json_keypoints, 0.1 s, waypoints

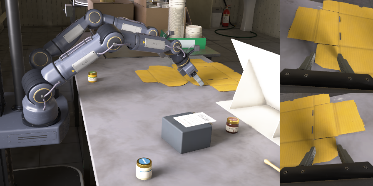R 786 -80 19, 66 7 -75, 0 -100 -9, 61. L 784 236 19, 66 -6 -75, 1 -100 9, 62. Base. Camera 135 -1556 532, 23 91 -35, 97 -23 2
{"right": {"points": [706.6, -87.7, 108.5, 785.9, -39.6, 22.3, 785.6, -120.0, 15.0]}, "left": {"points": [705.6, 243.3, 108.9, 784.5, 195.4, 22.0, 784.0, 276.6, 15.0]}, "base": [0.0, 0.0, 0.000]}

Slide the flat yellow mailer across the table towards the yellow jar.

{"right": {"points": [682.1, -91.3, 107.3, 761.9, -42.9, 22.0, 762.1, -122.3, 14.4]}, "left": {"points": [682.5, 236.0, 108.1, 762.8, 188.0, 22.8, 762.1, 268.1, 15.1]}, "base": [0.2, 0.8, 0.000]}
